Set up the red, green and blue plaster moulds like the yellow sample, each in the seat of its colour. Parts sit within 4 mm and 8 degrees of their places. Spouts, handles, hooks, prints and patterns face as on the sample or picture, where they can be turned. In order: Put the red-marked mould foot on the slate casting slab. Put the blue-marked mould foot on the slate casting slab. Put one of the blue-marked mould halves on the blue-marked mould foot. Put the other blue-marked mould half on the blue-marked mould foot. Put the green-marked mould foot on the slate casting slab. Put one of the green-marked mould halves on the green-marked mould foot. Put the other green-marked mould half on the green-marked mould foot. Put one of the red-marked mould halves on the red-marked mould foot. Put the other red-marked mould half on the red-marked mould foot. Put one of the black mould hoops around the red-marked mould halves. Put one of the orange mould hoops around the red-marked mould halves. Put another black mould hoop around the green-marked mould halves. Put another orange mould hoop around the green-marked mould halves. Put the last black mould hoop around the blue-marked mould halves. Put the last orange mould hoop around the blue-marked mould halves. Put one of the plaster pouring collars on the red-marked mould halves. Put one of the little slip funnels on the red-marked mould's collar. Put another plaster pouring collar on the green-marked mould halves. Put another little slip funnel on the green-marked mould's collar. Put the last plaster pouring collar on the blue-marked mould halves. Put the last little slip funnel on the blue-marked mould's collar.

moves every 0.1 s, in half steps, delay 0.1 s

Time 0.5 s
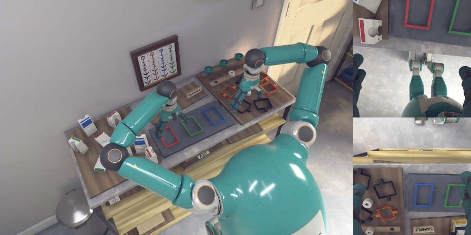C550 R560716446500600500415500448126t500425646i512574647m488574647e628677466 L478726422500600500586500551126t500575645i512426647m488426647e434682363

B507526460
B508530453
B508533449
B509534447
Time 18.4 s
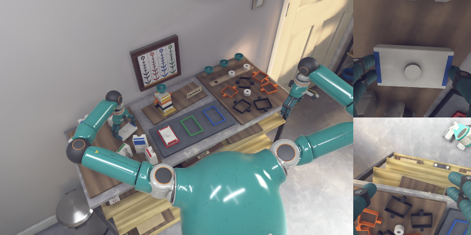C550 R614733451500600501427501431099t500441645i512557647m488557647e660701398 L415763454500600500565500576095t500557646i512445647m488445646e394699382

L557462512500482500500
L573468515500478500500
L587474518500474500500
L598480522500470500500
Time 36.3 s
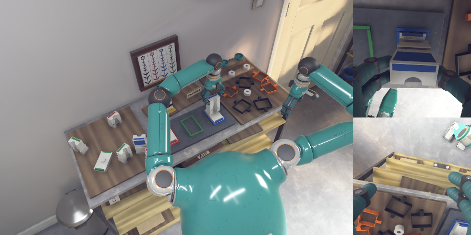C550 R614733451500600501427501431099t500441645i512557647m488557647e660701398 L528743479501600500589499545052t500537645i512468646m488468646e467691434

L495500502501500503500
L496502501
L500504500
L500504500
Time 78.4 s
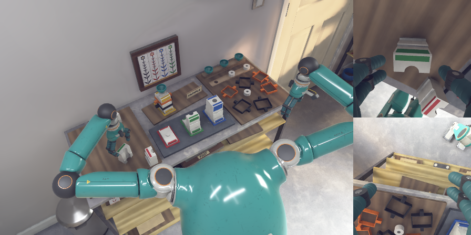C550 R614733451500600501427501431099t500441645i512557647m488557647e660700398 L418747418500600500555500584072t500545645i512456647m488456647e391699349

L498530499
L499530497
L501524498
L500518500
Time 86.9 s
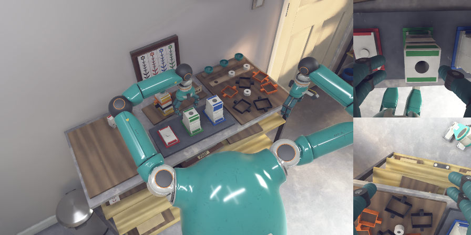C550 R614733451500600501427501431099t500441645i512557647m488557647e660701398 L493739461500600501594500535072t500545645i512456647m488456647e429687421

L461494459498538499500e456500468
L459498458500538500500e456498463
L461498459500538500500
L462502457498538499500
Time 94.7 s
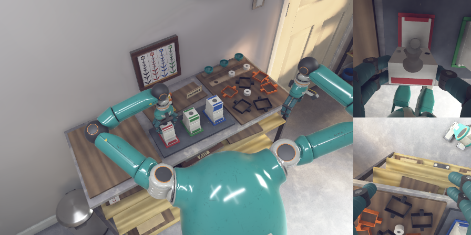C550 R614732451500600501427501431099t500441645i512557647m488557647e660700398 L469747442500600500589500545052t500535645i512466647m488466646e404702405

L502522501
L500512500
hold
hold
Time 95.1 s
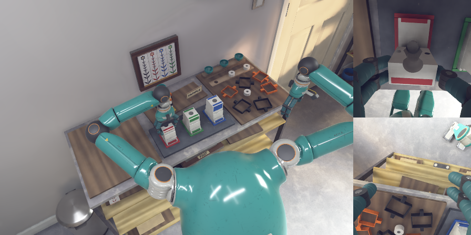C550 R614733451500600501427501431099t500441645i512557647m488557647e660700398 L470751442500600500589500545052t500535645i512466647m488466646e405704406

hold
L501500498
L501504498497498501500
L501504498
L500504500
L500504500
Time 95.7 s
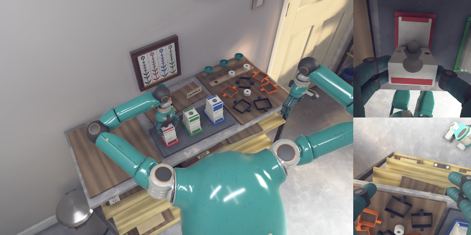C550 R614733451500600501427501431099t500441645i512557647m488557647e660700398 L470752442500600499589501546052t500535645i512466647m488466646e405704407

L500504500
L500504500
hold
hold
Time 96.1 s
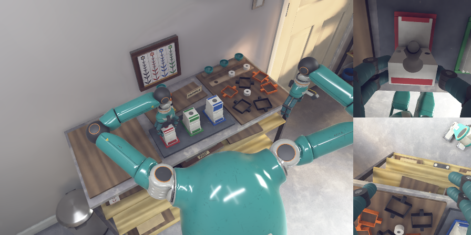C550 R614733451500600501427501431099t500441645i512557647m488557647e660700398 L470753442500600499589501546052t500535645i512466647m488466646e405705407

L500498500
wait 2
L500500500t500483496i500514497m500513497
Lt500500501i500501500m500501500
Lt500501500i500499500m500499500
Lt500502500i500497500m500497500
Lt500503499i500496500m500496500
Lt500507500i500492500m500492500
Lt500508500i500492500
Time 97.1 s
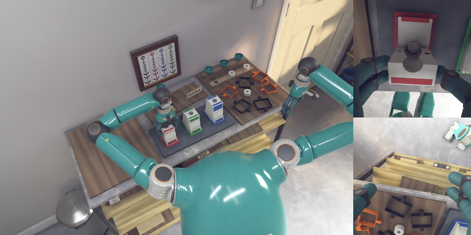C550 R614733451500600501427501431099t500441645i512557647m488557647e660700398 L470753442500600499589500546060t500539645i512462647m488462647e405705407

Lt500505500i500495500
Lt500502500
hold
L500490500
L500470500
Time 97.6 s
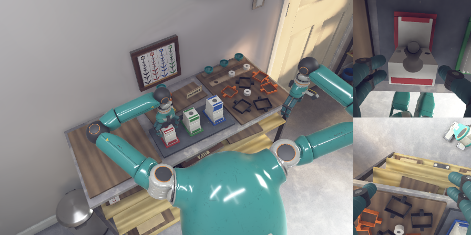C550 R614733451500600501427501431099t500441645i512557647m488557647e660700398 L470753442500600499589501546072t500545645i512456647m488456647e405705407

L495460502
L485464505
L470472513500498500500
L455478518500496500500
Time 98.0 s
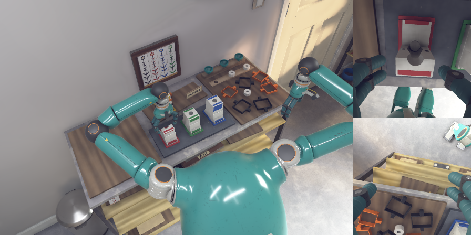C550 R614733451500600501427501431099t500441645i512557647m488557647e660700398 L468746443500600499589501546072t500545645i512456647m488456647e405703406

L438484525500490500500
L421488532500486500500
L410490539500486500500
L406494539500486500500
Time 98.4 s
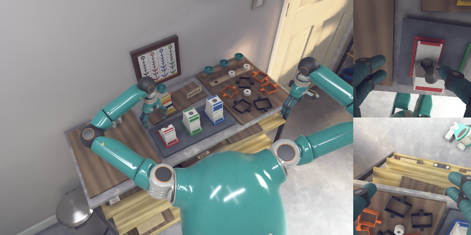C550 R614733451500600501427501431099t500441645i512557647m488557647e660700398 L453742449500600499585500552072t500545645i512456647m488456647e401702400

L403498540500484500500e485498471
L401502540501484503500
L403502540501484503500
L403504540500484500500
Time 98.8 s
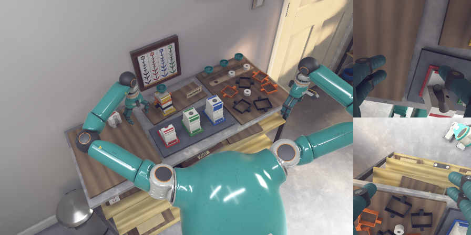C550 R614733451500600501427501431099t500441645i512557647m488557647e660700398 L433742458500600499579500562072t500545645i512456647m488456647e398703395

L403504540500484500500
L406508539501484503500
L413512537501484503500
L420514534502486501500
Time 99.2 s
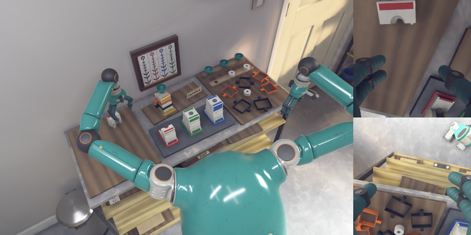C550 R614733451500600501427501431099t500441645i512557647m488557647e660700398 L412743467501600499570500571072t500545645i512456647m488456647e398704396

L435518528502490501500
L450520523501494503500
L465524515
L480528510
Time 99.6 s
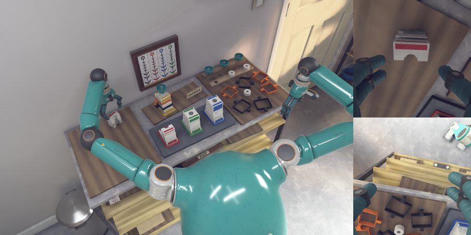C550 R614733451500600501427501431099t500441645i512557647m488557647e660700398 L399747472501600500566500576072t500545645i512456647m488456647e400706399

L490524505
hold
hold
hold
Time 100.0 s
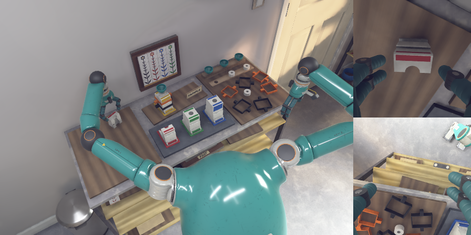C550 R614733451500600501427501431099t500441645i512557647m488557647e660700398 L397751473500600500566500575072t500545645i512456647m488456647e400708400

hold
L500512500500498500500
L497524501
L497530501
L500528500
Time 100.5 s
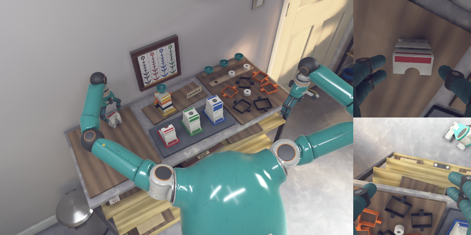C550 R614733451500600501427501431099t500441645i512557647m488557647e660700398 L397754474500600500565500576072t500545645i512456647m488456647e399710400

L500522500502500501500
L500516500
L500510500
hold
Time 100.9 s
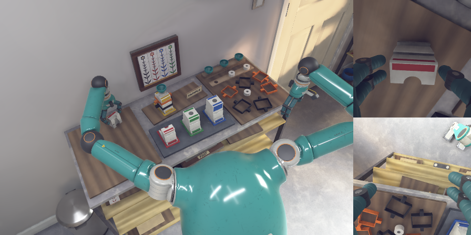C550 R614733451500600501427501431099t500441645i512557647m488557647e660700398 L397758473500600501565500576072t500545645i512456647m488456647e399711399

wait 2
Lt500495500i500505500m500505500
hold
Lt500495500m500505500
Lt500495500i500505500m500505500
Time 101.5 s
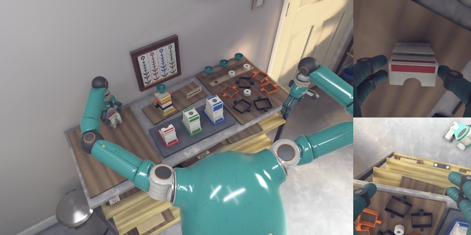C550 R614733451500600501427501431099t500441645i512557647m488557647e660700398 L397759474500600501565500576066t500542645i512459647m488459647e399711399

Lt500495500i500505500m500505500
Lt500495500i500505500m500505500
Lt500500501i500505500m500505500
Lt500499500i500501500m500501500
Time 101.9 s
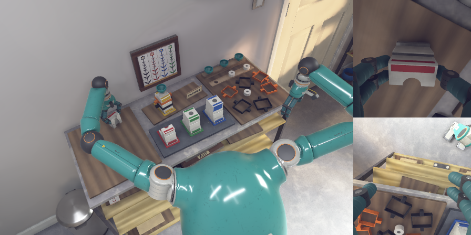C550 R614733451500600501427501431099t500441645i512557647m488557647e660700398 L397759473500600501565500576057t500538646i512465647m488465647e399711399

Lt500487498i500509499m500509499
Lt500474493i500517496m500517496
Lt500467489i500525493m500525494
hold
L500498500t500467489i500526493m500526493
Lt500468489
L500492500
L500482500
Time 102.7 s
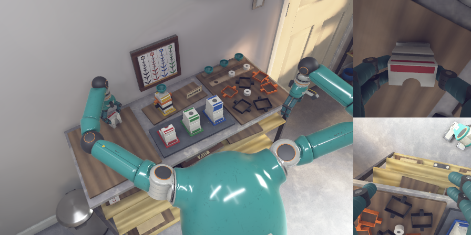C550 R614733451500600501427501431099t500441645i512557647m488557647e660700398 L397759474500600500565500576052t500535645i512466647m488466646e399711399

L510472497
L523466493
L541464487500504500500
L555466483501510498500e498478489
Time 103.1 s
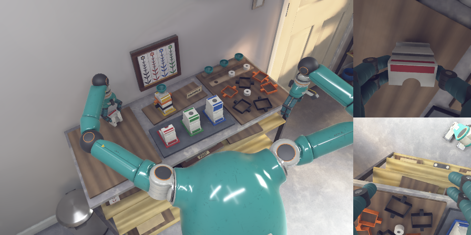C550 R614733451500600501427501431099t500441645i512557647m488557647e660700398 L400753473500600501565500576052t500535645i512466647m488466646e399709399

L569470478500512500500
L584474472500514500500
L595478470500518500500
L598480468498518499500
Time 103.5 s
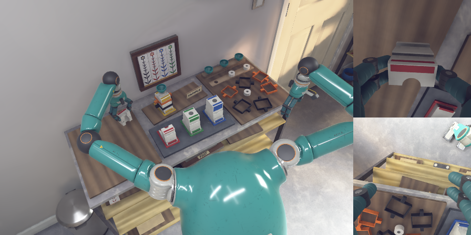C550 R614733451500600501427501431099t500441645i512557647m488557647e660700398 L416748467500600501572500569052t500535645i512466647m488466646e398706396

L600482469499518497500
L600484469501518498500
L600486469500518500500
L600488467498518499500
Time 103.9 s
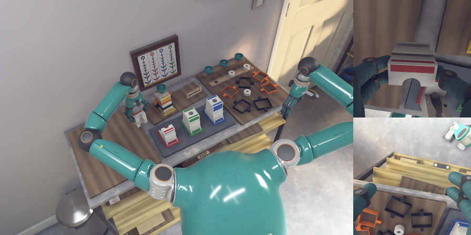C550 R614733451500600501427501431099t500441645i512557647m488557647e660700398 L437744460500600501581499559052t500535645i512466647m488466646e399704397

L595494470498516499500
L585498475501514498500e519492526
L571502478501512498500e519490524
L558506480500510500500
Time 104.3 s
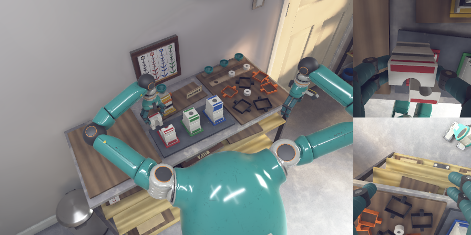C550 R614733451500600501427501431099t500441645i512557647m488557647e660700398 L456744454500600501587500549052t500535645i512466647m488466646e403703403

L543514485
L528520493
L514524496
L505522498
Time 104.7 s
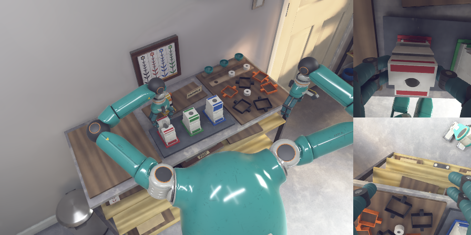C550 R614733451500600501427501431099t500441645i512557647m488557647e660701398 L465748451500600501589500546052t500535645i512466647m488466646e406704407

L503516499
hold
hold
hold
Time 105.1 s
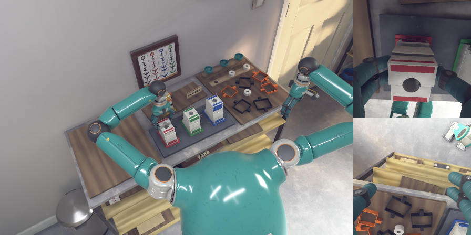C550 R614733451500600501427501431099t500441645i512557647m488557647e660701398 L465751451500600501589500546052t500535645i512466647m488466646e405705407

hold
L501504498500502500500
L501508496
L501510496
L501508496
L502504494
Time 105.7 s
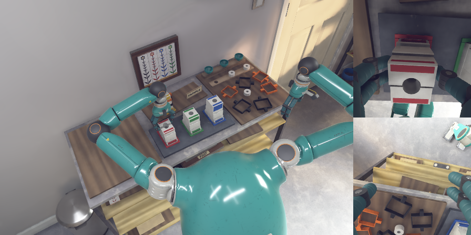C550 R614733451500600501427501431099t500441645i512557647m488557647e660701398 L465752451500600501589500545052t500535645i512466647m488466646e405706407

L502500494
L504498495
hold
L501498496
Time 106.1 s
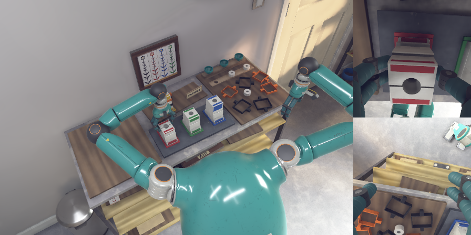C550 R614733451500600501427501431099t500441645i512557647m488557647e660701398 L466753450500600501589500545052t500535645i512466647m488466646e405706407

hold
hold
hold
R497488503t500503500i500499500m500499500 L500500500t500483496i500514497m500514497
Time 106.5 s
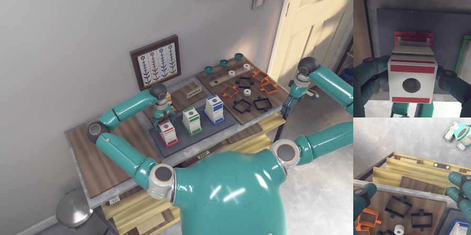C550 R614733451500600501427501431099t500441645i512557647m488557647e660701398 L466753449500600501589500545052t500535645i512466647m488466646e405706407

R491478507t500507501i500496500m500496500 Lt500500499i500501500m500501500
R480484516t500503500i500499500m500499500 Lt500501500i500499500m500499500
R469498527t500505500i500496500m500496500 Lt500502500i500497500m500497500
R455512539t500497500i500501500m500501500 L500500500t500502500i500496500m500496500
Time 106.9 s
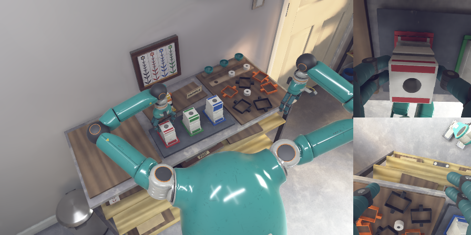C550 R611730453500600501427501431092t500446646i512555647m488555647e658699401 L466753449500600501589500545056t500538645i512464647m488464647e405706407

R442524550 Lt500506500i500492500m500492500
R433538559 Lt500507500m500494500
R429546564 Lt500505500i500496500
R426550565e456486572
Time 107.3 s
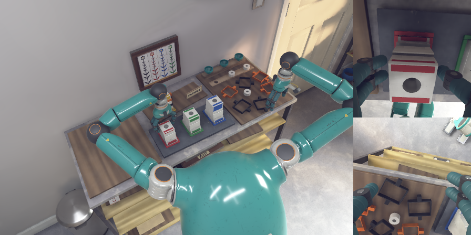C550 R598736464501600500427501431095t500443646i512556647m488556647e652696414 L466753449500600501589500545069t500544645i512457647m488458647e405706407

R427552564e450486570 L500498500
R427554564 L500480500
R430558560 L499462497
R436556556 L492458493
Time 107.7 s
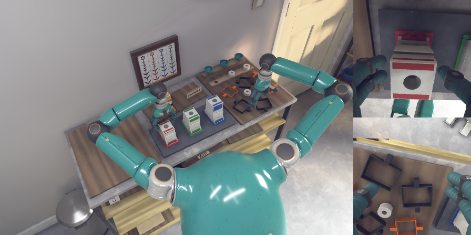C550 R582747478501600500427501431095t500443646i512556647m488556647e641693430 L466750449500600501589500545070t500545645i512457647m488457647e405706407

R442556552 L483464488
R454552541 L469468479
R466548531 L456470470
R479542518 L440472458
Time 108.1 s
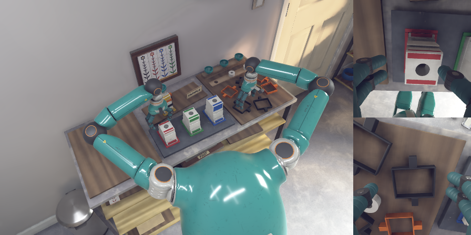C550 R571759488500600500427501431095t500443646i512556647m488556647e630697442 L461743446500600501589500545070t500545645i512457647m488457647e403702403

R488536509 L429472450
R497520503 L419474442
L415478439
R500500500 L412480437
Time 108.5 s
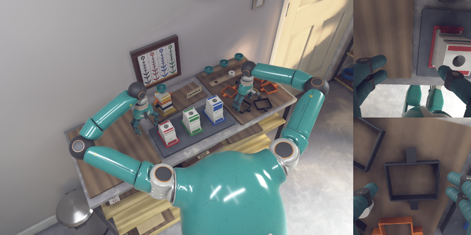C550 R568765490500600501427501431095t500443646i512556647m488556647e627700445 L445737435500600501589500545070t500545645i512457647m488457647e395700386

L410482437
L411482439
L415484441
L424488446
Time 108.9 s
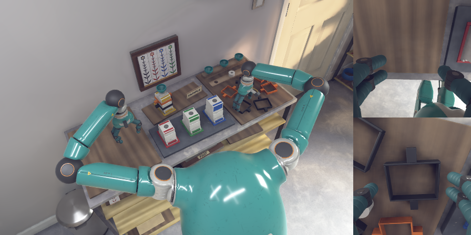C550 R568765490500600501427501431095t500443646i512556647m488556647e628700445 L426733421500600501589500545070t500545645i512457647m488457647e391697361

L437494455e508498429
Re499490497 L454500469
L469504479
L483504488
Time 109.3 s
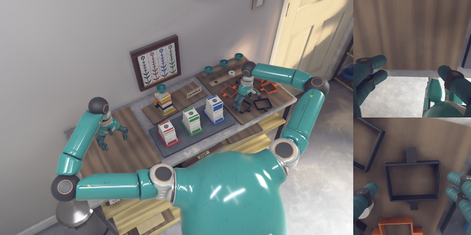C550 R568765490500600501427501431095t500443646i512556647m488556647e627699445 L413733412500600501589500545070t500545645i512457647m488457647e393696343

hold
R500500500
hold
R500502500
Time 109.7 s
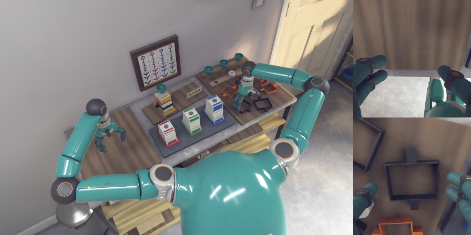C550 R568765490500600501427501431095t500443646i512556647m488556647e627699445 L413733412500600501589500545070t500545645i512457647m488457647e393696342

R497512501
R495522502
R495524502
R497518501499500502500
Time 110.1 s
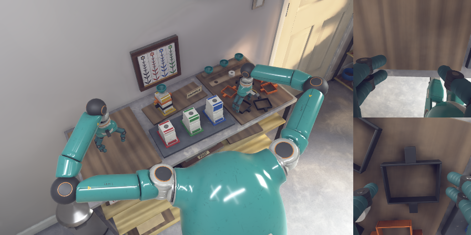C550 R568768491500600501427501431095t500443646i512556647m488556647e627700446 L413733412500600501589500545070t500545645i512457647m488457647e393696342

R500510500
R500502500500500500500
R500500500
hold
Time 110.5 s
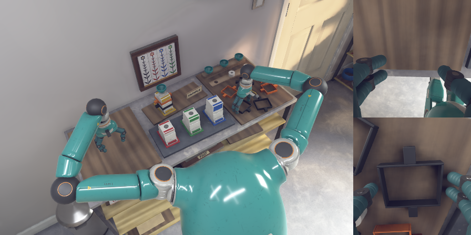C550 R567770491500600500427500431095t500443646i512556647m488556647e627701446 L413733412500600501589500545070t500545645i512457647m488457647e393696342

Rt500505500i500497500m500497500
Rt500506500i500496500m500496500
hold
Ri500496500m500496500
Ri500496500m500496500
Ri500496500m500496500
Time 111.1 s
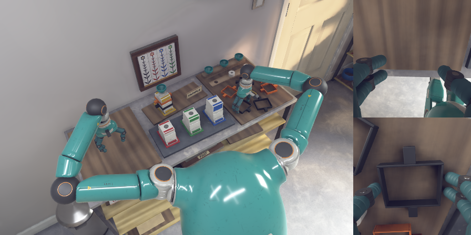C550 R567770491500600501427500431085t500449646i512551647m488551647e627701446 L413733412500600501589500545070t500545645i512457647m488457647e393696342

Rt500502500i500496500m500496500
Rt500503500i500495500m500495500
Rt500503500
Rt500499500i500501500m500501500
Rt500509500i500494500m500494500
Rt500519498i500487499m500487499
Rt500527497i500480498m500480498
Rt500525497
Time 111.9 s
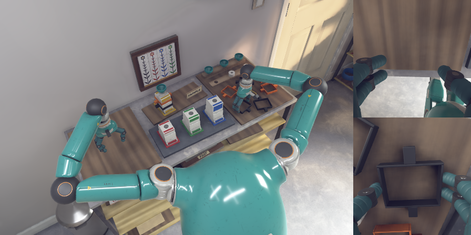C550 R567770491500600501427500431077t500452646i512546647m488546647e627701446 L413733412500600501589500545070t500545645i512457647m488457647e393696342

R500496500t500526496i500478497m500478497
R500486500i500478498m500478498
R498470499
R496448499500508500500i500479498m500479498
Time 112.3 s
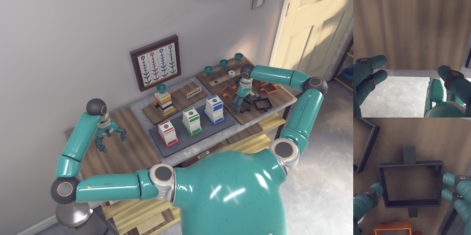C550 R567768491500600501427500431077t500452645i512546646m488546646e627700446 L413733412500600501589500545070t500545645i512457647m488457647e393696342

R492428497500518500500
R486422493500526500500
R478424490500532500500
R470432488500534500500e479466499
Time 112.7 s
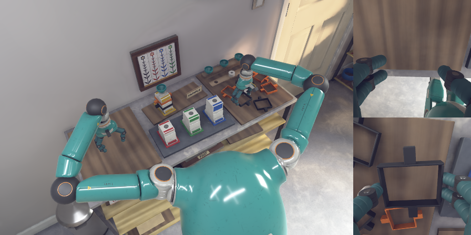C550 R565753490500600501418500443077t500452645i512546646m488546646e626696445 L413733412500600501589500545070t500545645i512457647m488457647e393696342

R463438485500532500500e474466502
R455444482498530499500e468470506
R450452478498532499500e466474507
R443460476500532500500e461474508
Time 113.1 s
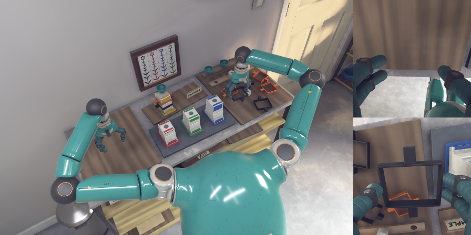C550 R555739485500600500406500467077t500452645i512546646m488546646e618688446 L413733412500600501589500545070t500545645i512457647m488457647e393696342

R437468474500532500500e457474508
R430474469499534502500
R423482467499538502500
R417488465500538500500
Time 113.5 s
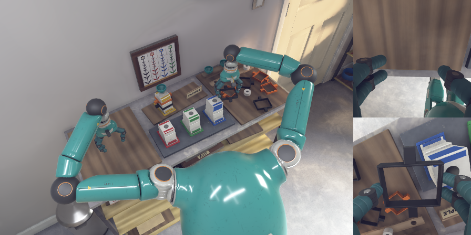C550 R543734480500600501401500488077t500452645i512546646m488546646e611684447 L413733412500600501589500545070t500545645i512457647m488457647e393696342

R415494464500538500500
R416496462499540502500e435478505
R416498462499540502500e432476500
R417498465500538500500e429480498 L500500500
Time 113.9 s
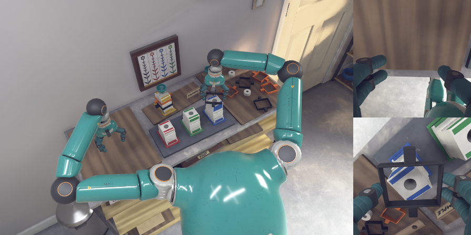C550 R525732472500600500402500518077t500452645i512546646m488546646e598680449 L413733412500600500589500545070t500545645i512457647m488457647e393696343

R417498465500538500500e427484498
R417500465500540500500e426484493
R418500463499540502500e425486491
R416500462499540502500e424488486
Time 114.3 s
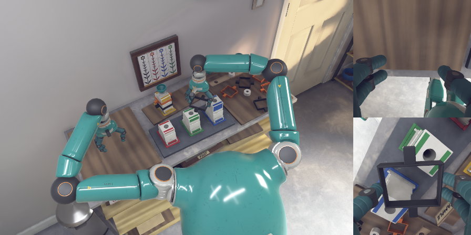C550 R507732464500600500411500545077t500452645i512546646m488546646e582675448 L413733412500600501589500545070t500545645i512457647m488457647e393696343

R417500465502538501500
R415502464502538501500
R417506465499540502500
R418510463499540502500e421502472
